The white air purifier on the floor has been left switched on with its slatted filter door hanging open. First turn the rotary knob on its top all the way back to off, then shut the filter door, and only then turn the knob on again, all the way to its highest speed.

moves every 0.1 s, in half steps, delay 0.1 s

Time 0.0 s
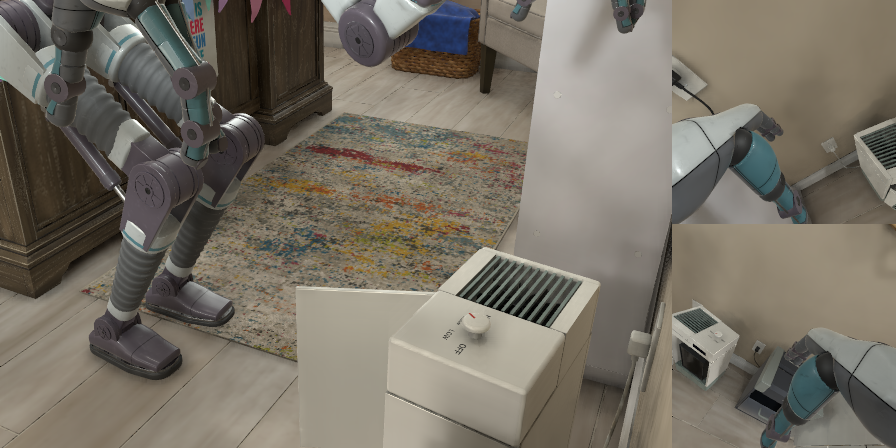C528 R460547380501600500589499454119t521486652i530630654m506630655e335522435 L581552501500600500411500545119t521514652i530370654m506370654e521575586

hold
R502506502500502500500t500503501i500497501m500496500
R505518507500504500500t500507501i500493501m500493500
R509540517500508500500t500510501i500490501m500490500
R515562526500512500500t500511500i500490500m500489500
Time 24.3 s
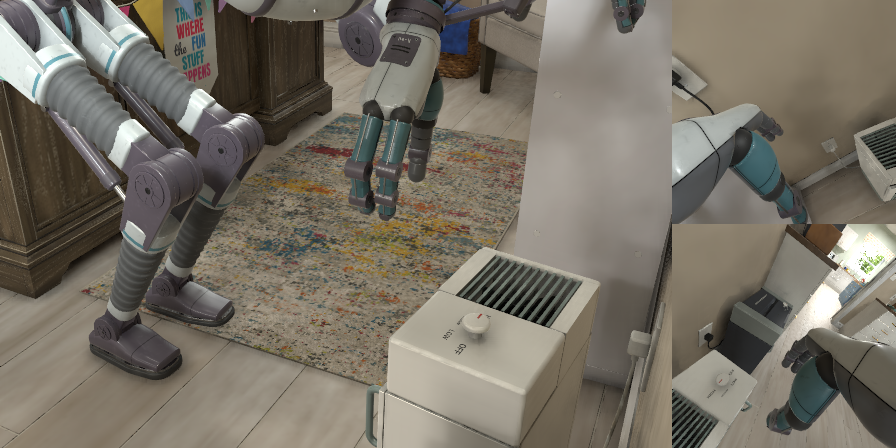C528 R518583429500600500452500412080t521508653i530608655m506608654e427512414 L581552501500600500411500545119t521514652i530370654m506370654e521575586

hold
hold
hold
hold
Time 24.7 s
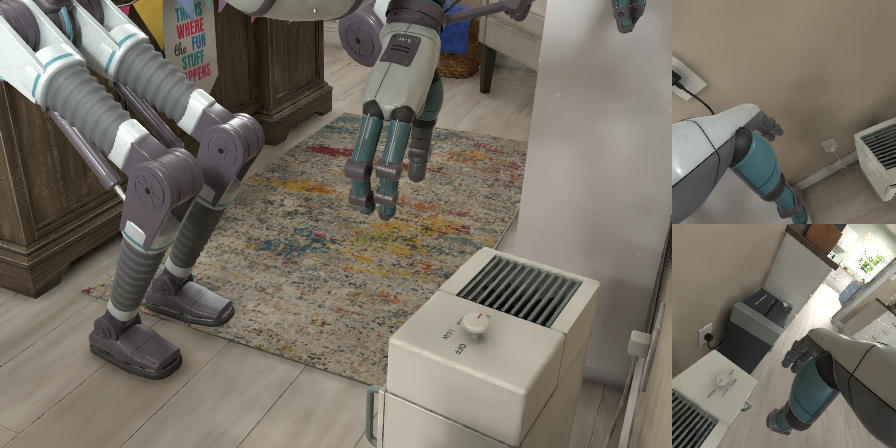C528 R518583429500600500452500412080t521508653i530608655m506608654e427512414 L581552501500600500411500545119t521514652i530370654m506370654e521575586

hold
hold
hold
hold
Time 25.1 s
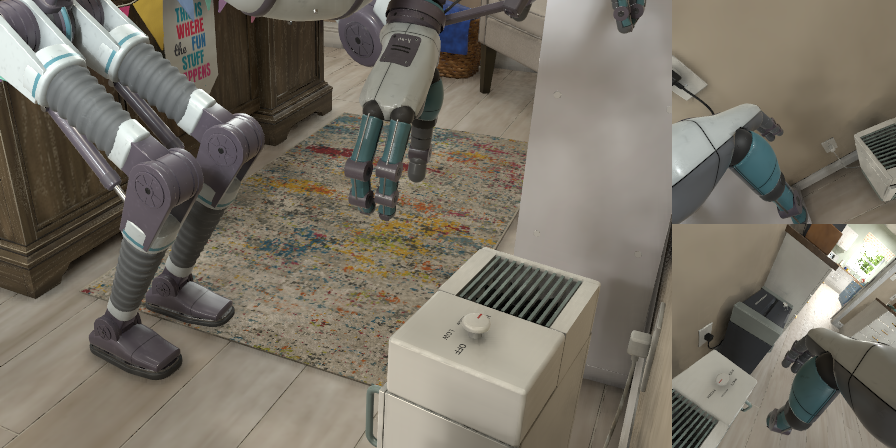C528 R518583429500600500452500412080t521508653i530608655m506608654e427512414 L581552501500600500411500545119t521514652i530370654m506370654e521575586

done
